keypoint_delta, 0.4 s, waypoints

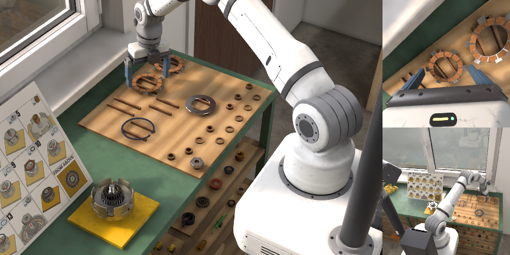R -106 1153 1527, -5 100 -3, 87 6 48, 110. Base. Camera 1192, 1 66 75, 100 -2 0

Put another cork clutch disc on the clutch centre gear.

R493511496507505504507497504 B500500500
